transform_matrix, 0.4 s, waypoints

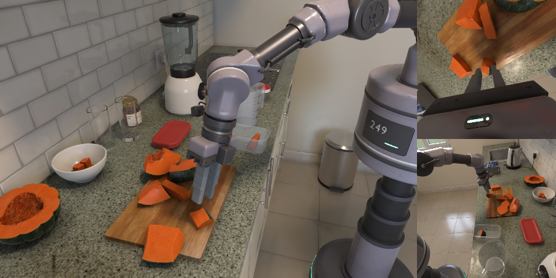R 740 -22 88, 25 2 -97, -90 -36 -24, 27. Camera 961 468 547, -38 -78 -50, -89 45 -3
matrix: 0.353 -0.900 0.254 0.740 -0.932 -0.361 0.017 -0.022 0.076 -0.243 -0.967 0.088; gripper: 0.027

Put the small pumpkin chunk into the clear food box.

matrix: 0.787 -0.551 0.277 0.750 -0.575 -0.818 0.006 -0.019 0.223 -0.164 -0.961 0.091; gripper: 0.069
